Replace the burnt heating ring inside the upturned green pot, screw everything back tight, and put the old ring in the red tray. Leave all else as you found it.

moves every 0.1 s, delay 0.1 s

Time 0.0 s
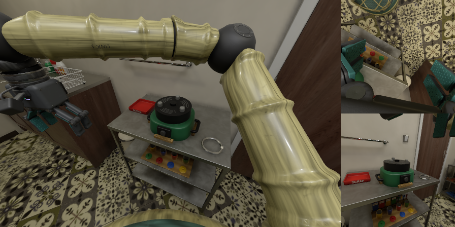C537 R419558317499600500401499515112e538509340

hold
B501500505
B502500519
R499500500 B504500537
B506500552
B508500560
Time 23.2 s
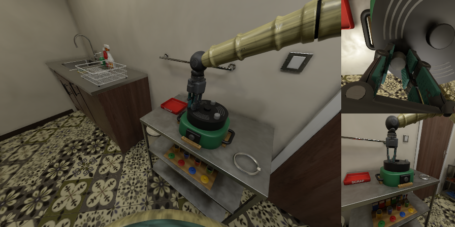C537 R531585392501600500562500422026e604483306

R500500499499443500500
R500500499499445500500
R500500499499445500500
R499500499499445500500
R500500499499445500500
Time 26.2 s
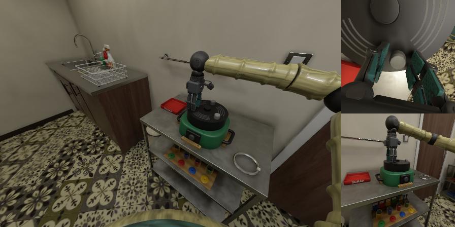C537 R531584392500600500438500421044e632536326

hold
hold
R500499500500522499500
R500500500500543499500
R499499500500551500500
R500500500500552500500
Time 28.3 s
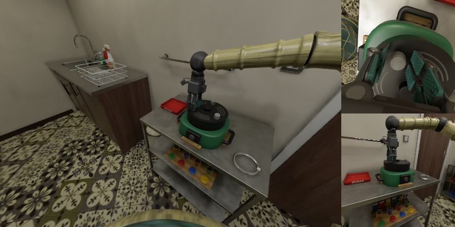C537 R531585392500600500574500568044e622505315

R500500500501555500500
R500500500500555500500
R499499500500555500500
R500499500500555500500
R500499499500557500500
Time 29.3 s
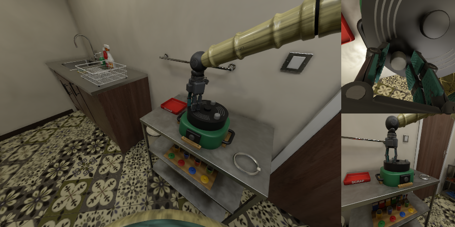C537 R531585392500600500519500402044e599479304

R499500500500557500500
R500499500500557499500
R500499500500546499500
R500499500501524500500
R500500500500506500500
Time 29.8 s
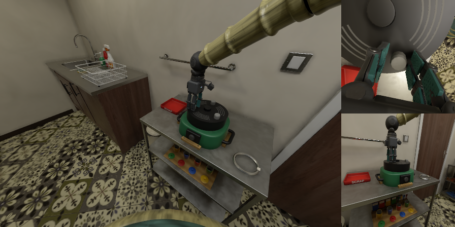C537 R531585392500600500427500432044e579468298

R501500500
hold
R499500500500500500460
R500500500500500500460
R500500500500500500460
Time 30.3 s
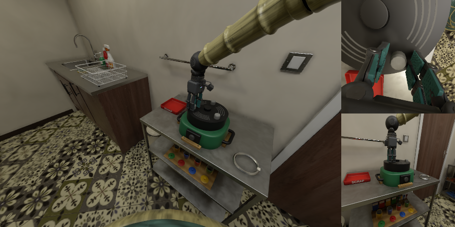C537 R531585392500600500423500436038e578467298

R500500500500500500472
hold
hold
R500500500500489500500
R500500500500466500500
R500500500500449500500
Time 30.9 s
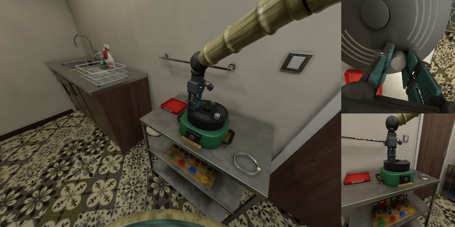C537 R531585392500600500427500431027e580468298

R500500500500443500500e539521511
R500500500500443500500
R500500500500443500500
R500500500500442500500
R500500500500442500500
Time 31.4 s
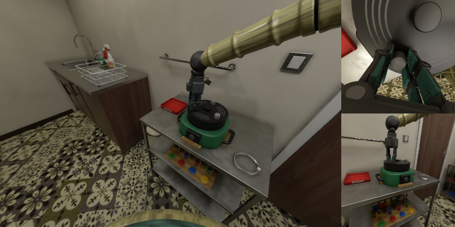C537 R531584392501600500521500402027e599479304

R500500500500443500500
R500500500500442500500
R500500500499443500500
R500500500499444500500
R500500500499445500500
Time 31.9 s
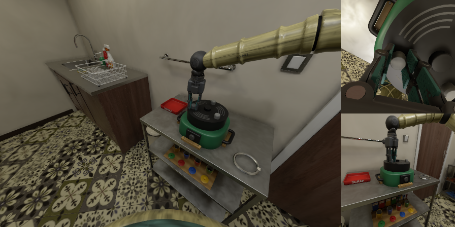C537 R531584392500600500596500473027e615494311

R500500500499445500500
R499500500499446500500
R499500500499446500500
R499500500499445500500
R499500500499445500500
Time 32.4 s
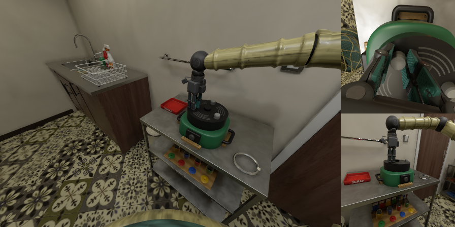C537 R531584392500600501573500568027e623507316

R499500500500445500500
R499500500500446500500
R499500500499447499500
R499500500500448499500
R499500499500448500500
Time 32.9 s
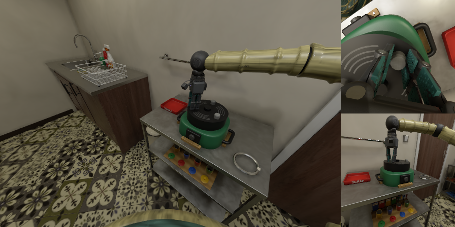C537 R531584392500600500480500598027e628517319

R499500499499448500500
R499500499500448500500
R499500499500448500500
R499500499499447499500
R499500499499448500500
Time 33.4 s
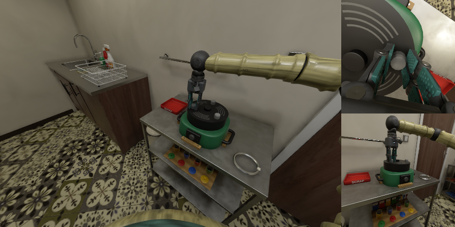C537 R531584392500600500407500538027e630526322

R499500499500448500500
R499499499500447499500
R499499499499448499500
R499499499500450500500
R499498500500465500500
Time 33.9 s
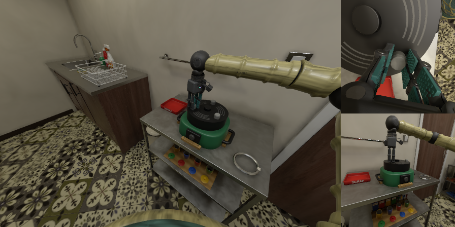C537 R531584392500600500417500444027e631533325

R499497500500486500500
R499497500
hold
hold
R503487498500511500500e501495497
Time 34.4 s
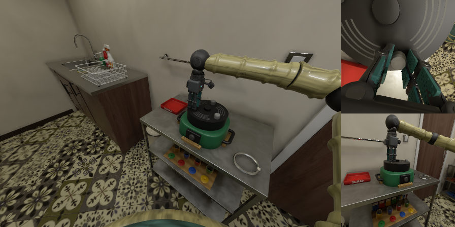C537 R531583392500600500439500421027e632534325

R509476494500522500500e505488491
R526479483500531500500e520488477
R543489474500537500500
R553497470500539500500
R554499469499539500500
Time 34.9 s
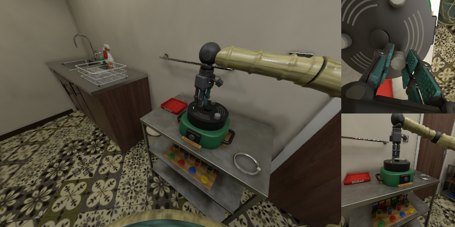C537 R542575385500600501411501455027e640530316

R553500468499539500500
R554500468499540500500
R554499468499540500500e535509450
R555500468499540499500e533513449
R554500468499539499500
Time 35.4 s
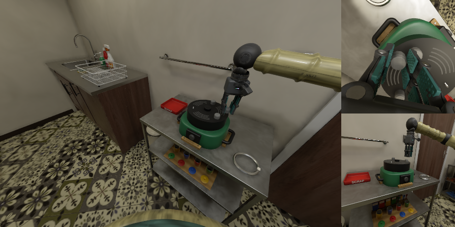C537 R571575368499600501404499527027e661532289

R553501469499539500500
R554504468499540500500
R553510469499540499500
R550520471499540499500
R544531474500539499500
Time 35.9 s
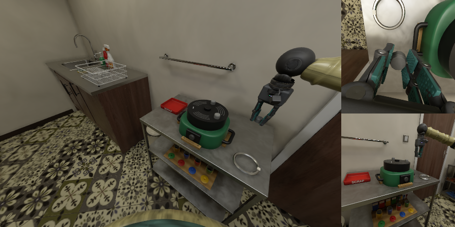C537 R601577351499600500448499586027e676542259

R535544480500539499500
R525553485500540499500
R514558492499540499500
R507560496500540500500
R502554499500538500500
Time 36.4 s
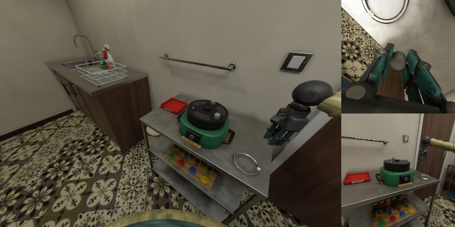C537 R617602341500600500520500598027e682558241

R500545499501534500500
R499531500501521500500e501511499
R499518500
R499509500500501500500
hold
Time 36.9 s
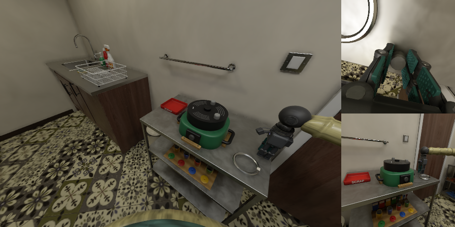C537 R618624341500600500563500577027e683565239

hold
R499501500
R499500500500500500517
hold
hold
hold
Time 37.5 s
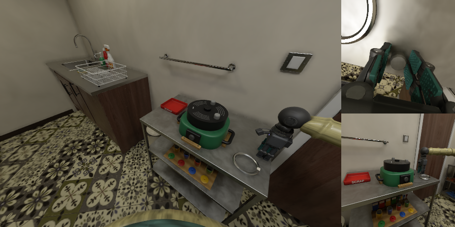C537 R618624341500600500564500577044e683565239

R500495500500501500500
R500479500500507500500
R499462500500516500504
R498452500500531499500
R497450500499544499500
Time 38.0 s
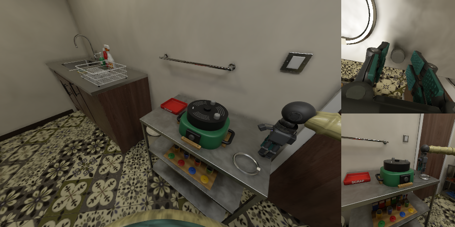C537 R618616341500600501572500569044e683563239

R494450502499549500500
R490450505500549500500
R484455508500547500500
R478461511500546500500
R473467513499545500500e490474528
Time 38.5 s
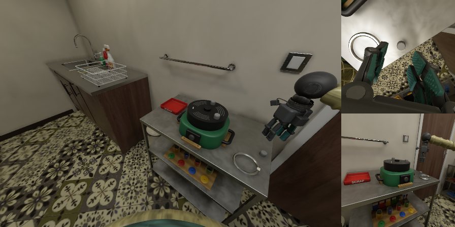C537 R613587344500600501598500481048e680549247

R467474516499545500500
R463481518500545500500
R460487519500545499500
R459493519500545500500
R458496520501545500500
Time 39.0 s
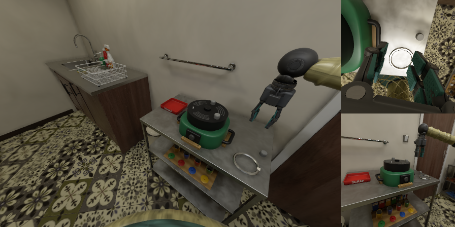C537 R596576352501600500558500418048e673536261

R459498520501544500500e478473532
R459500519500545500500e476475533
R458501520500546500500e473473532
R458500521501545500500
R468499515501534501500e472466516
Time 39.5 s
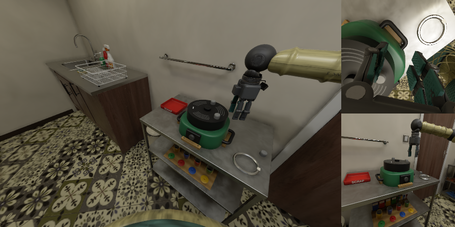C537 R574575363501600499476500403048e660519279

R482500507501520501500e475461499
R491500502500511501500e470450488
R494499502500509500500e462441483
R494498503501510500500e459444483
R494498503501510500500e459453486
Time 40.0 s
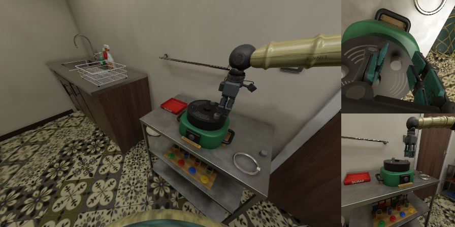C537 R563576367500600499441499420048e642495280

R495499503501509500500e457458489
R494499504500509500500e457463491
R492498503500510500500e457467493
R492499503500510500500e457470494
R494499503501509500500e459474495
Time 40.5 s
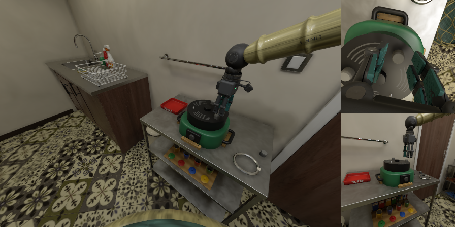C537 R560576369500600499427500432048e619473274

R496500502501506499500e472484496
Re489494499
R500500500500501500500
hold
R499501500
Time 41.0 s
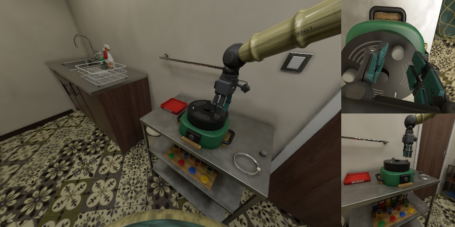C537 R558576370500600500421501439048e607465273

R500510500
R501521501
R500523501e495502511
R500518500500500500460e494501508
R499509499500500500460e496500504
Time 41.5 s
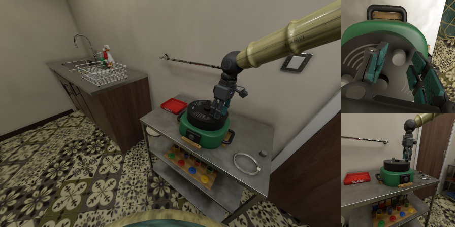C537 R559583370500600500420500440048e607466276

R500503500500500500460e499500501
R500500501500500500468
hold
hold
R500500501500476500500
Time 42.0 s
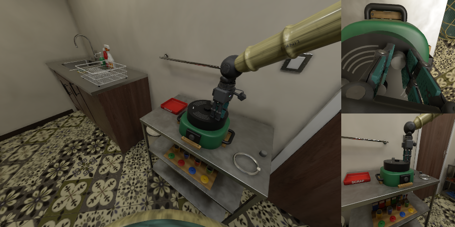C537 R558585370500600500421500439026e606466278

R500500501500452500500
R500500501500441501500
R500500501500441501500
R500500500500440501500
R500500500500441501500
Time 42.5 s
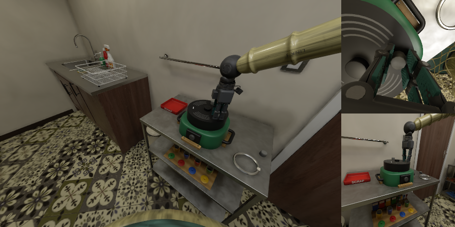C537 R559585370501600500496500400026e622477281

R500500500500442501500
R499500500500442501500
R499500501500443501500
R499500500500445501500
R499500500500445501500
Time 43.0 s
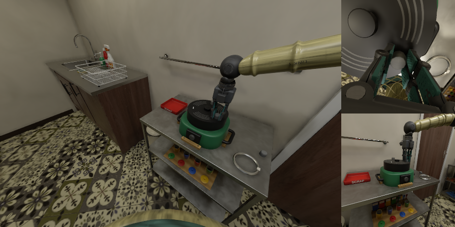C537 R558585370501600500586500450026e637492285

R499500500499445501500
R499500500499445500500
R499500500500446500500
R499500500500446501500
R499500500499445500500
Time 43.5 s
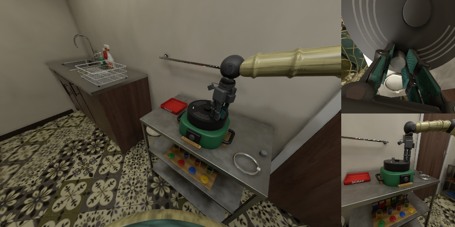C537 R558585370500600501588499548026e645505289

R499500500499446500500
R499500501499447501500
R499500500499448500500e508520507
R499500500499448500500
R499500500499448500500
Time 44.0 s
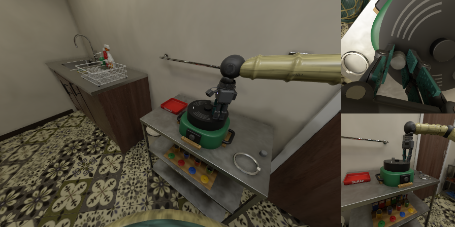C537 R558584370501600501506499600026e650515292

R499500500499448500500
R499500500499448500500
R499500500499448500500
R499500500499448500500
R499500500499447500500
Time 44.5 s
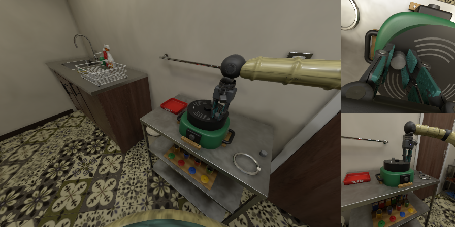C537 R558584370500600501421499561026e653523295

R499500500499447500500
R499500500499447499500e502515508
R499500500499448499500
R498500500500448500500
R498500500500448500500
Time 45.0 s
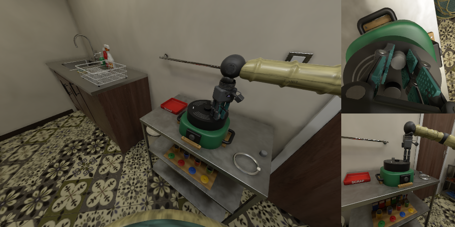C537 R558584370500600500406500467026e655530298

R499500500500454500518
R499500500500474500500
hold
hold
hold
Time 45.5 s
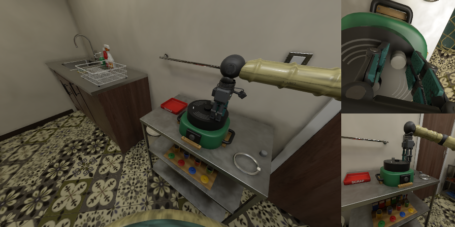C537 R558584370500600500435500424044e656534299

hold
R499500500500522500500
R499500500500544500500
R500499500500551499500e498490497
R500499500500552500500
R500500500500553500500
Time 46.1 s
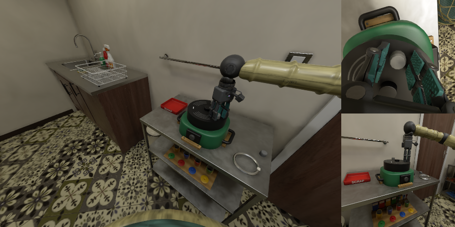C537 R558584370500600500403500475044e655531298

R500499500500552500500
R499499500500552500500
R499500500500553500500
R500500500500552499500e497489496
R500500500500552499500
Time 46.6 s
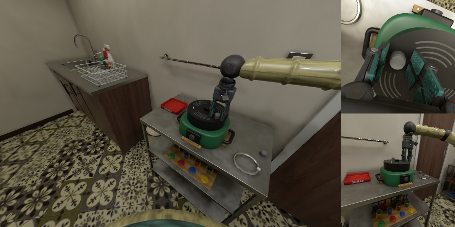C537 R558585371500600500426500567044e653523296

R499500500500552500500
R499499499501552500500
R500499499501552500500
R500499500500552500500
R500500500500553500500
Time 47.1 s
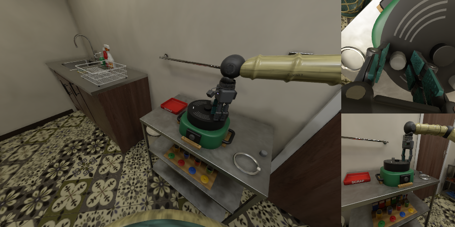C537 R558585370500600500515500599044e650516293

R499500500500553500500e493485496
R499499500500554500500
R500499500500554500500
R500499500500554500500
R499499500500554499500
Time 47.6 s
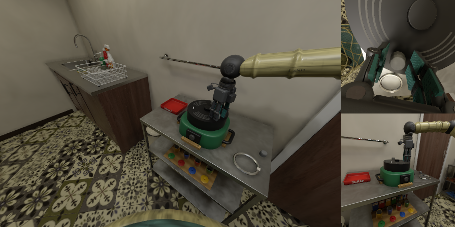C537 R558585371500600500595500531044e645504289

R500500500500555499500
R499500500500555500500e487480493
R499499499501554500500
R500499500500555500500
R500499500500556500500
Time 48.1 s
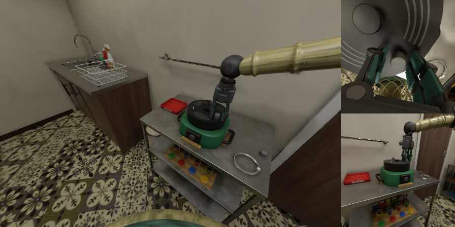C537 R558585370500600500582500442044e638495286

R499500500500557499500
R499500499500557499500
R499499500500557500500
R500499500500558500500e470473491
R500499500500556500500
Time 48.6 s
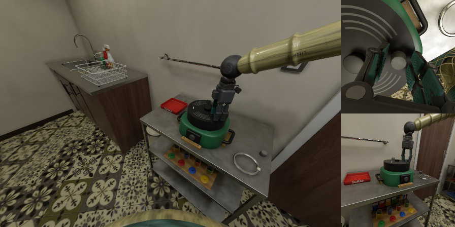C537 R559585371500600500488500401044e625480281

R500499500500551499500
R499499500500547499500
R499499500500532500500e470482494
R500500500500514500500
hold
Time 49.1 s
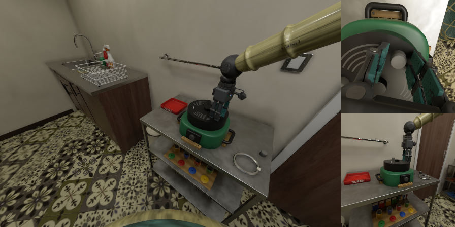C537 R559584371500600500421500439044e607467278

hold
hold
R500500499500499500460
R500501499500500500460
R500501500500500500462
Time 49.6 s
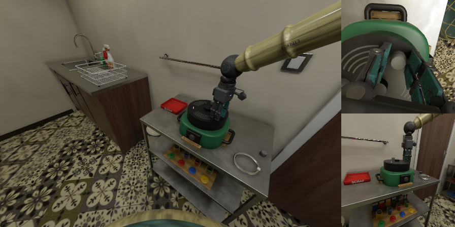C537 R559585370500600500420500440026e606466277

hold
R500500500500496500500
R500500500500476500500
R500500500500454500500
R500500500500445500500
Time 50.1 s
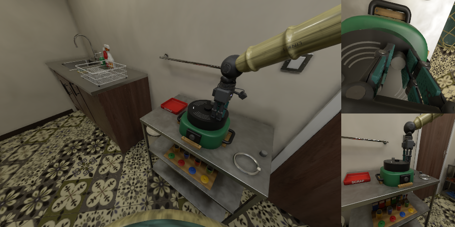C537 R559585370501600500438500422026e609468278

R499500500500442500500
R499500500500442501500
R499500500500442501500
R499500500500442501500
R499500500500443501500
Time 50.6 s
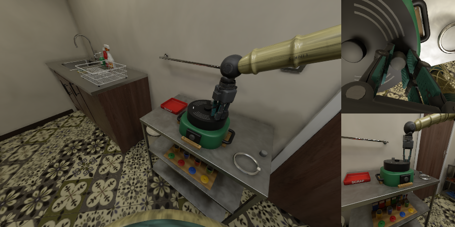C537 R559585370501600500539500408026e629483282

R499500500500444500500
R499500500499444500500
R499500500499446500500
R499500500499445500500
R499500500499445500500
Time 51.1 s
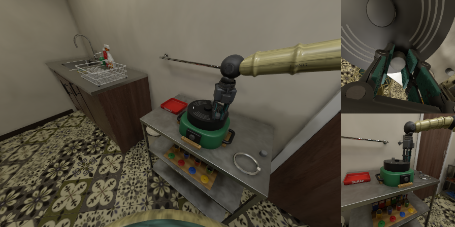C537 R559584370500600500599500488026e641497287

R499500500499445500500
R500500500500446500500
R500500500500446500500
R500500500499446500500
R499500500499447500500
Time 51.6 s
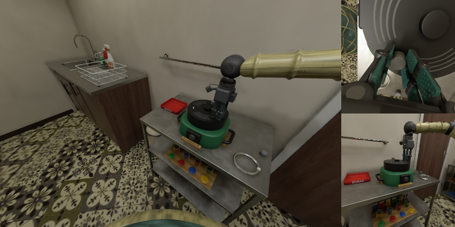C537 R559584370500600500561500579026e647509290

R499500500500447500500e509520507
R499500500500448500500
R500500500499448500500
R500500500499448500500
R499500500499448500500
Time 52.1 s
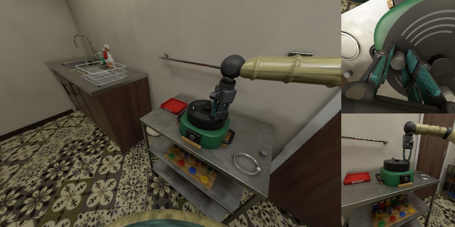C537 R559585370500600501467500594026e652518294

R499500500499448500500
R499500500499448500500
R499500500500448500500
R499500500500448500500
R499500500499448500500e503516507
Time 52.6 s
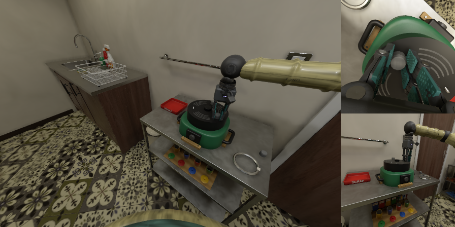C537 R558584370500600501403500525026e654526296

R499500500500447500500
R499500500500448500500
R499500500500448499500
R499500500500455500518
R499500500500474500500
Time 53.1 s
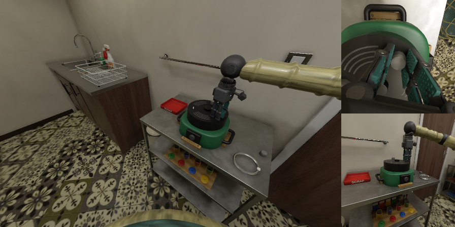C537 R559584370500600500425500434026e655533298

R499500500500491499500
hold
R499500500
hold
hold
R499500500500522500500
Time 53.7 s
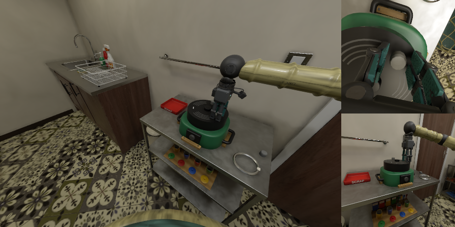C537 R558585370500600500435500424044e655534299

R499500500500544500500
R500499500500552500500e499491496
R500499500500552500500
R500500500500553500500
R499499500501553500500
